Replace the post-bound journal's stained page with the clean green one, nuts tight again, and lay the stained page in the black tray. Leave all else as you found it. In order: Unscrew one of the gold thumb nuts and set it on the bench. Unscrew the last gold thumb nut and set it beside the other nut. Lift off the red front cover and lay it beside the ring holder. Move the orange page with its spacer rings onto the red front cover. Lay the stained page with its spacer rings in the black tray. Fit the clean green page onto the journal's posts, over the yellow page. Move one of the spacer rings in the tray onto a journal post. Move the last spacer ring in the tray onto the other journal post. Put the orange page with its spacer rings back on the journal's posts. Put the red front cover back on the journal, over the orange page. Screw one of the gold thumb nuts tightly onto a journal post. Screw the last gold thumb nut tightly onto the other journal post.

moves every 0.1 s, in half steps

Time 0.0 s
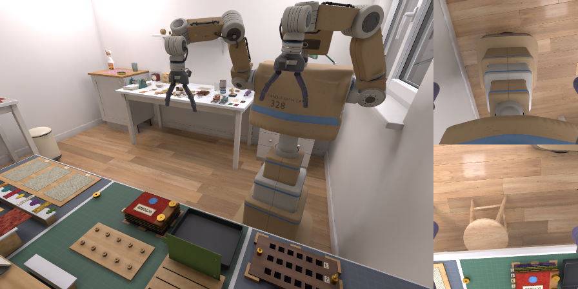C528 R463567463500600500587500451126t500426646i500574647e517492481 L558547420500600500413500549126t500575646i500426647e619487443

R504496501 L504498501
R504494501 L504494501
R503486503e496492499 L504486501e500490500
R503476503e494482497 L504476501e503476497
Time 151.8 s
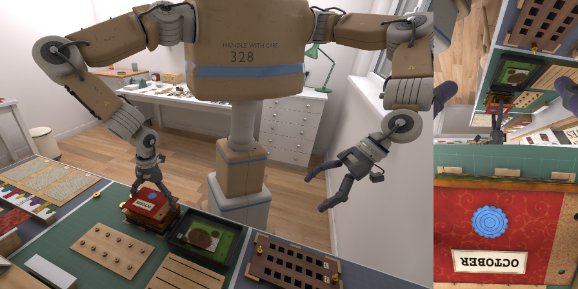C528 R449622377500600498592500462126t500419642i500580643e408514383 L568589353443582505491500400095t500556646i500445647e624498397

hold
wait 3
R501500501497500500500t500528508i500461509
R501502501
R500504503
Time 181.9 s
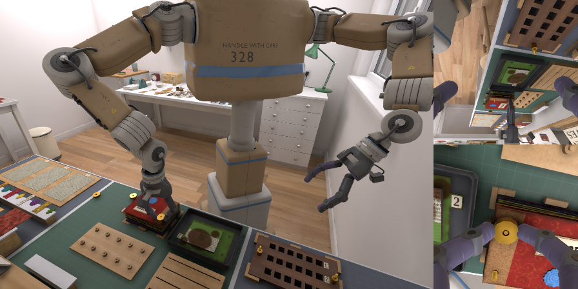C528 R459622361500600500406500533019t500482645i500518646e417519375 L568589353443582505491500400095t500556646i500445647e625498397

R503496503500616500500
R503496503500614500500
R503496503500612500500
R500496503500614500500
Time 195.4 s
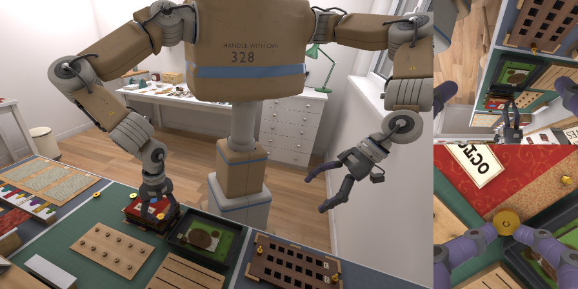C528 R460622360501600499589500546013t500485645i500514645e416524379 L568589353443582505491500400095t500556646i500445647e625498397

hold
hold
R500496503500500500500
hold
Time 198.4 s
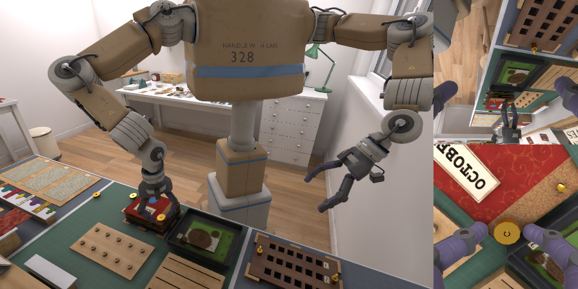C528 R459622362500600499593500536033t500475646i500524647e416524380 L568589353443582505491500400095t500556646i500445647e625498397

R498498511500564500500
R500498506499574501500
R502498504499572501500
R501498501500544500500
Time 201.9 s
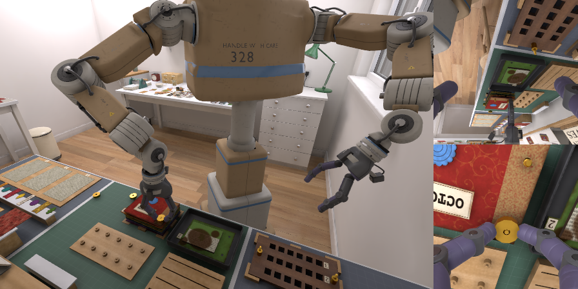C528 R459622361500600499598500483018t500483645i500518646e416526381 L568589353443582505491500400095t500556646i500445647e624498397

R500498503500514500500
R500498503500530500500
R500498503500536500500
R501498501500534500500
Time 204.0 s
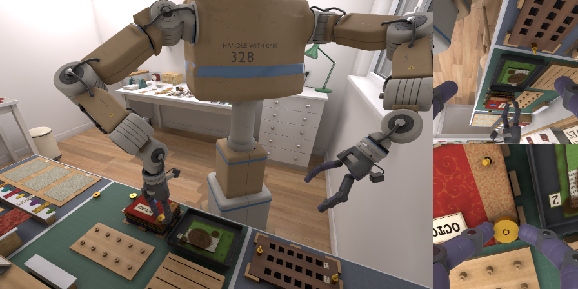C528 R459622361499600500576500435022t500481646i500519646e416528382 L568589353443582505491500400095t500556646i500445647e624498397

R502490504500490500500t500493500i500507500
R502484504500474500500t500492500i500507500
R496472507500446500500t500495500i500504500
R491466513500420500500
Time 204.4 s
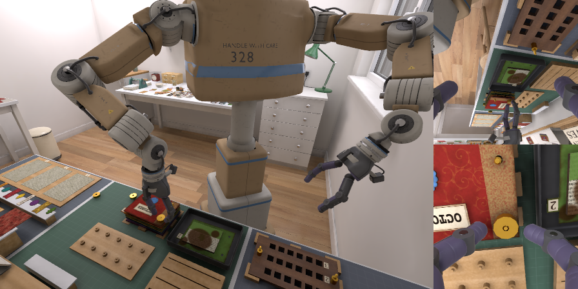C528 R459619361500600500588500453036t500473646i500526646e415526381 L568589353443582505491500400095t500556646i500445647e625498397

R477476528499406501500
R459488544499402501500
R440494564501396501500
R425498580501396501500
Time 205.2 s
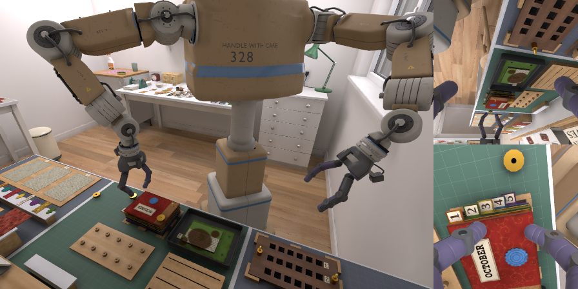C528 R432618389500600500552500585036t500473646i500526646e397504398 L568589353443582505491500400095t500556646i500445647e625498397

R444524557500410500500
R462522541500424500500
R480512522499450499500
R493502510499476499500
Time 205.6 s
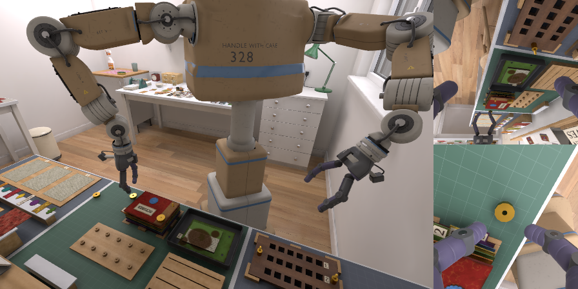C528 R423622398500600500503500600036t500473646i500526646e395502401 L568589353443582505491500400095t500556646i500445647e624499397

hold
hold
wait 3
R503498500
hold
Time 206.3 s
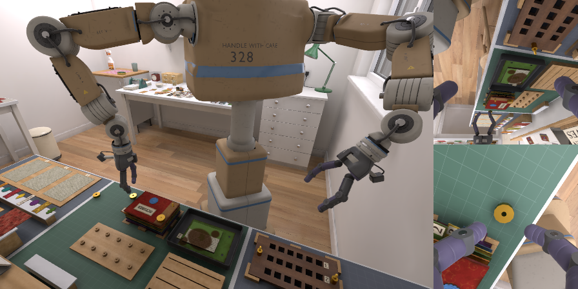C528 R423623398500600500497500600036t500473646i500526646e395502401 L568589353443582505491500400095t500556646i500445647e624498397

hold
hold
R500512503
R500528500501498501500
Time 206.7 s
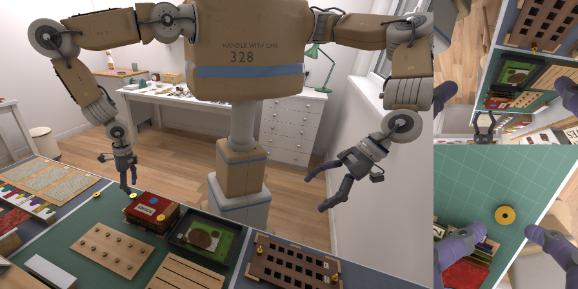C528 R423625398500600500497500600036t500473646i500526646e395503401 L568589353443582505491500400095t500556646i500445647e624498397

R500540500
R501544501
R502532504
R500516503
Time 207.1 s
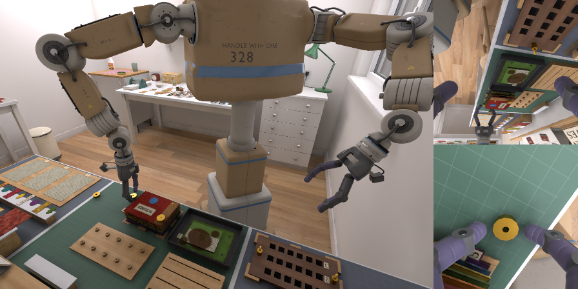C528 R423633398500600500496500600036t500473646i500526646e397511401 L568589353443582505491500400095t500556646i500445647e624498397

R500506503
hold
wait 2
Rt500511500i500490500
R499496501t500503499i500496499
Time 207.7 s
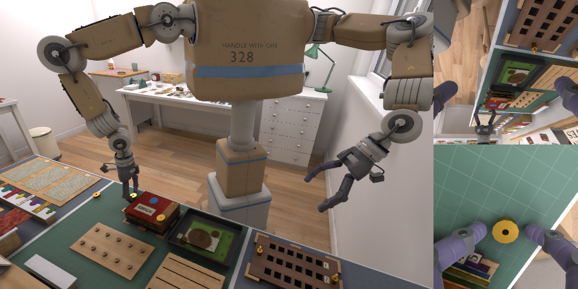C528 R423634398500600500496500600033t500475646i500525646e398512401 L568589353443582505491500400095t500556646i500445647e624498397

R499496501497500500500t500503500i500497500
R501496501t500504500i500496500
Rt500503501i500497501
R501496501500500500500t500504500i500496500
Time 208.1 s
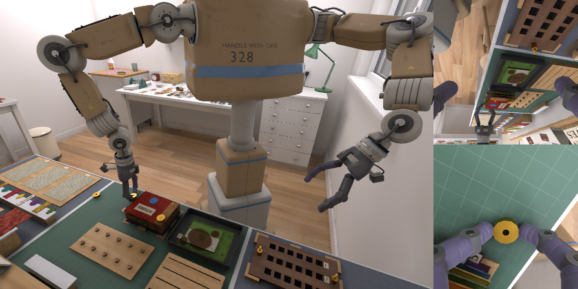C528 R423634398500600499496501600022t500481646i500519646e398512401 L568589353443582505491500400095t500556646i500445647e624498397

Rt500501499i500498499
Rt500506498i500492497
R501496501500498500500t500509497i500486495
R501484501500488500500t500511496i500485494
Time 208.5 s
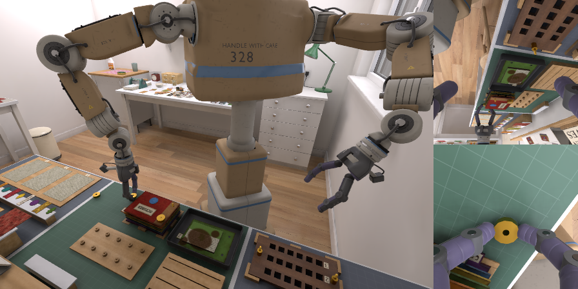C528 R423633398500600500494500600019t500482646i500518646e398512401 L568589353443582505491500400095t500556646i500445647e624498397

R503470503500474500500i500484494
R508448500500444500500t500511496
R518432495500416500500
R535434486500402500500
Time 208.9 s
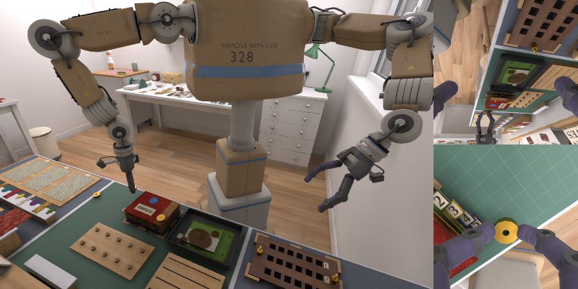C528 R424623397500600500457500590019t500482645i500518646e396504401 L568589353443582505491500400095t500556646i500445647e624498397

R554448477500396500500
R575474466500394500500
R589498457500398500500e532562456
R597504454500396500500
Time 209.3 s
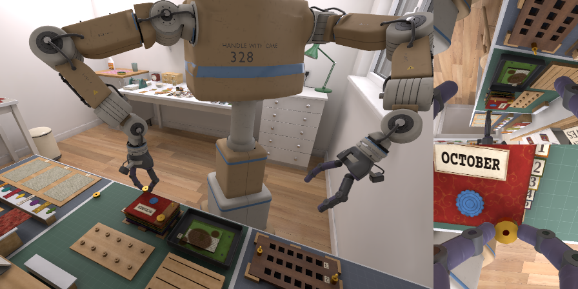C528 R442618388501600499403501524019t500482645i500518646e399509396 L568589353443582505491500400095t500556646i500445647e624499397

R597500451499396501500
R595498457500396503500
R582496462500398503500
R565496471500406500500
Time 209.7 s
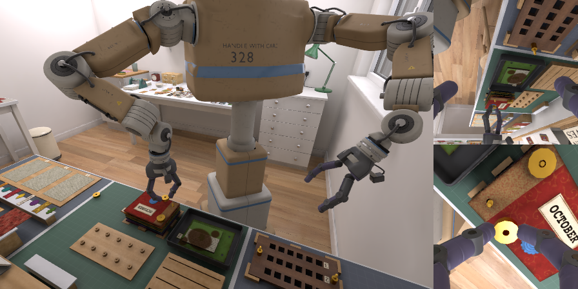C528 R461618378500600499414500448019t500482645i500518646e411522383 L568589353443582505491500400095t500556646i500445647e625498397

R545498481500422500500
R524498492500450500500
R511496497500478500500
hold
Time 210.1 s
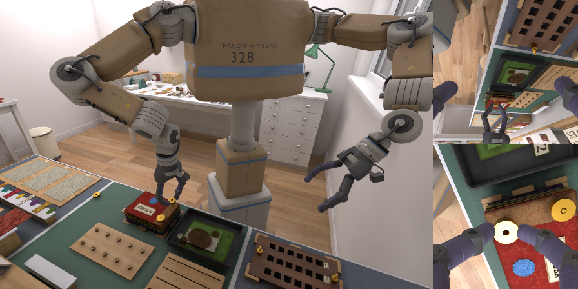C528 R466618375500600500435500424019t500482645i500518646e417525379 L568589353443582505491500400095t500556646i500445647e625498397

R502498504
hold
hold
R500500503
R500502503
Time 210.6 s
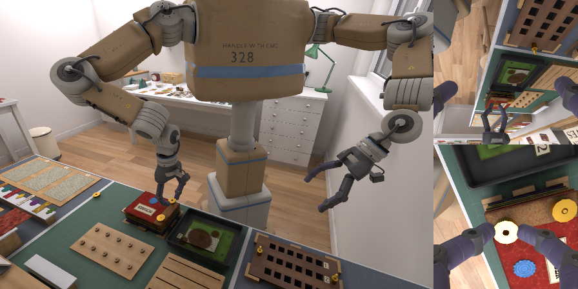C528 R466618376500600500434500425019t500482645i500518646e417525379 L568589353443582505491500400095t500556646i500445647e625498397

hold
R502498504
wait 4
R502498504
R502502504
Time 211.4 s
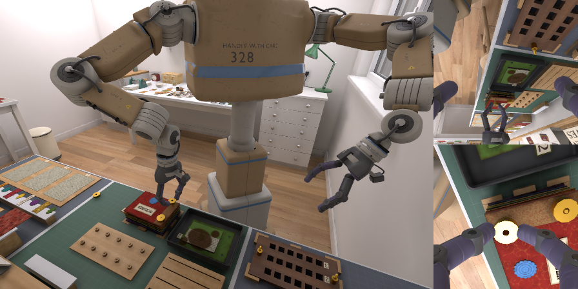C528 R466619376500600500434500425019t500482645i500518646e417525379 L568589353443582505491500400095t500556646i500445647e625498397

R501506501
R501506501
R501506501
R500506503
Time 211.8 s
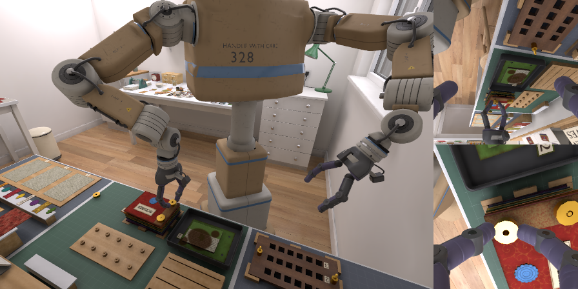C528 R466621376500600500434500425019t500482645i500518646e417526379 L568589353443582505491500400095t500556646i500445647e625498397

R500504503
hold
R501498501
hold
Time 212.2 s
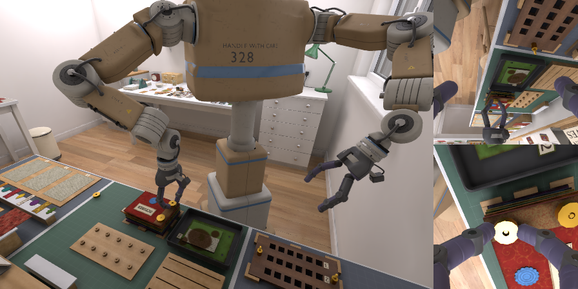C528 R466622376500600500434500425019t500482645i500518646e417526380 L568589353443582505491500400095t500556646i500445647e625498397

hold
hold
R501498501499528501500
R501498501499560501500
R500498503500586500500
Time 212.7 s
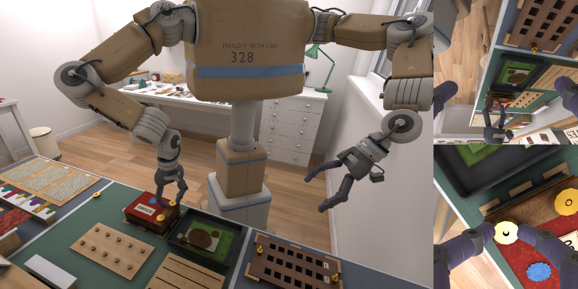C528 R466622376500600500420499441019t500482645i500518646e418527380 L568589353443582505491500400095t500556646i500445647e624498397

R500498503500604500500
R503498503500612500500
R503498503497614500500
R502498504497616500500
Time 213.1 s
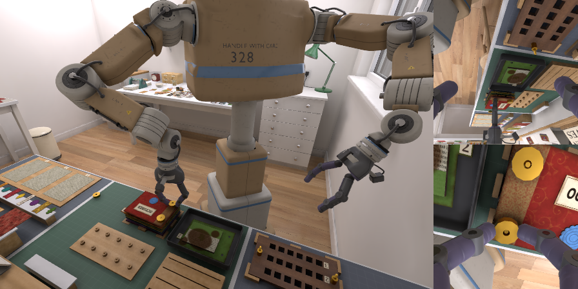C528 R466622376500600499404500529019t500483645i500518646e417529382 L568589353443582505491500400095t500556646i500445647e624498397

R502498504500616500500
R503498503500614500500
R503498503500614500500
R503498503499616499500
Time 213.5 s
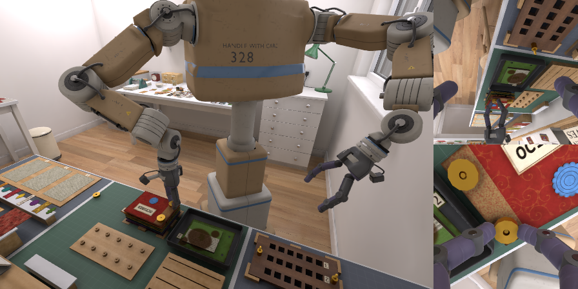C528 R466622376499600500450500587019t500483645i500518646e417531383 L568589353443582505491500400095t500556646i500445647e625498397

R503498503499616499500
R503498503500616500500
R503498503500616500500e506504500
R503498503500616500500
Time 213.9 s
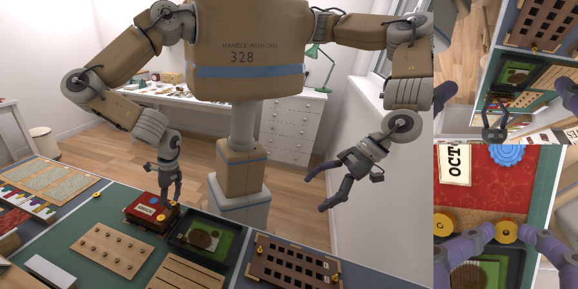C528 R465622376499600500544500590019t500483645i500518646e417532385 L568589353443582505491500400095t500556646i500445647e625498397

R503498503500614500500
R503498503499616499500
R503498503499618499500
R501498501500614500500
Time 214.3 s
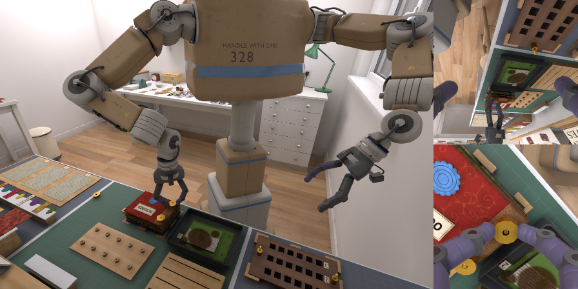C528 R465622376500600500597500525019t500482646i500518646e417533387 L568589353443582505491500400095t500556646i500445647e624498397

R503498500500614500500
R503498500500616500500e503500494
R501498501499614499500
R501496501499614499500
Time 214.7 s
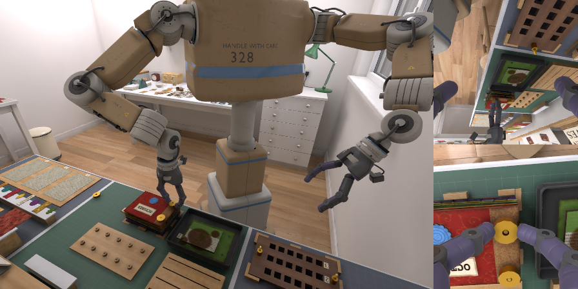C528 R466622376500600500587500451019t500482646i500517646e417534387 L568589353443582505491500400095t500556646i500445647e624499397

R501496501500614500500e503502500
R501498501500614500500e504496493
R501498501499614501500
R501498501500600500500
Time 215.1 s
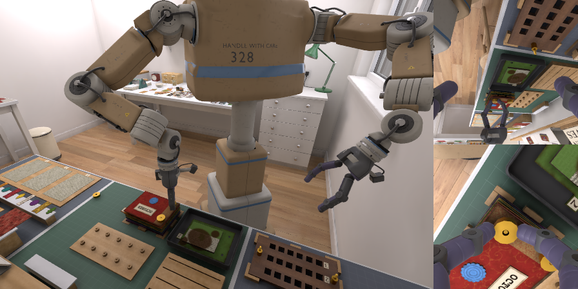C528 R466622376500600500520500402019t500482646i500517646e417534387 L568589353443582505491500400095t500556646i500445647e624498397

R501498501499582499500
R501496501499548499500
R501498501500518500500
R501498501
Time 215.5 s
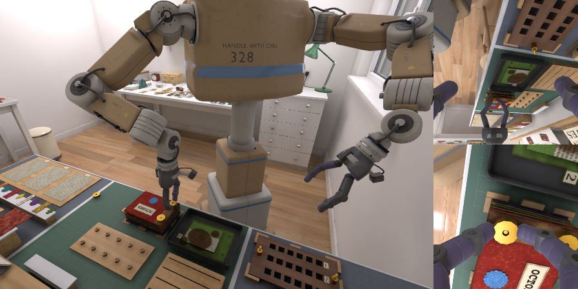C528 R466622376500600500481500402019t500482646i500517646e417535389 L568589353443582505491500400095t500556646i500445647e624498397

R501496501499500501500
hold
hold
R500498503500496500500t500508497i500489496
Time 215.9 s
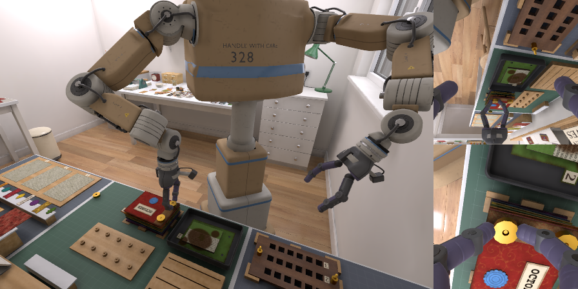C528 R466622376500600500481500402019t500482646i500517646e417535388 L568589353443582505491500400095t500556646i500445647e624498397

R500496503500488500500t500503499i500496499
R500496503500470500500t500499500i500501500
R500496503500450500500t500497500i500503500
R500498503500422500500t500496500i500504500
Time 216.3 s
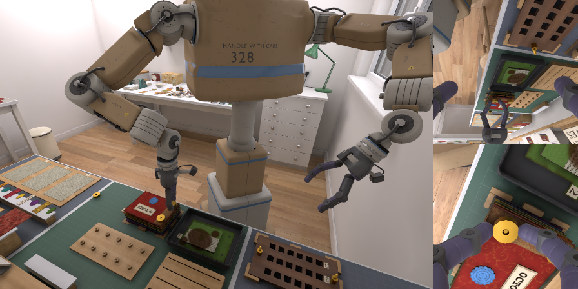C528 R466622376500600500510500401024t500480646i500520646e417534388 L568589353443582505491500400095t500556646i500445647e624498397

R501498501500398500500
R501496501500386500500
R500496503500384500500t500499500
R502498504500386500500t500499500i500501500e501488487
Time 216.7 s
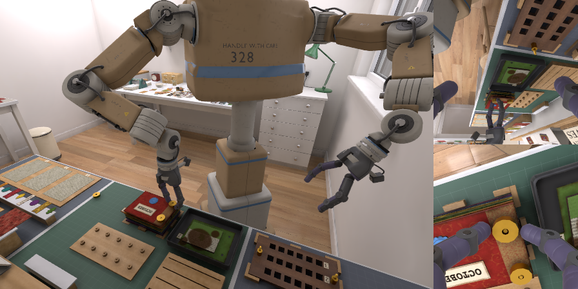C528 R466622376500600500581500442029t500477646i500522646e416533387 L568589353443582505491500400095t500556646i500445647e624498397

R502498504500384500500t500499500i500501500
R501496501500388500500
R501496501500386500500i500501500
R501498501500386500500
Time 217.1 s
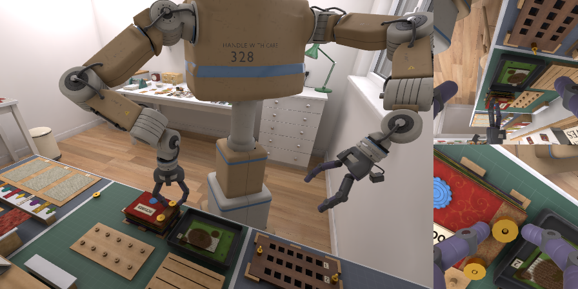C528 R466622376500600500599500513030t500476646i500523646e417531384 L568589353443582505491500400095t500556646i500445647e624498397

R500498503500386500500
R500496503500384500500
R502496504500384500500
R501498501499386499500
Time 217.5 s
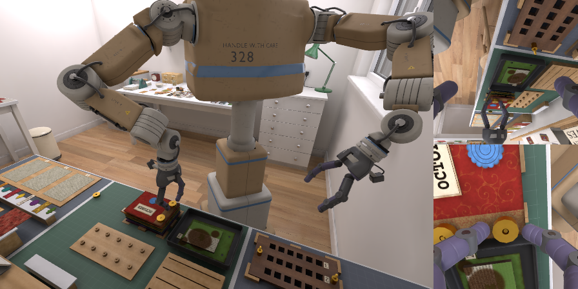C528 R466622376500600501546499589031t500476646i500524646e417529383 L568589353443582505491500400095t500556646i500445647e624498397

R500498503499384499500
R500496503500386500500
R501496501499386501500e508490483
R501498501499386501500
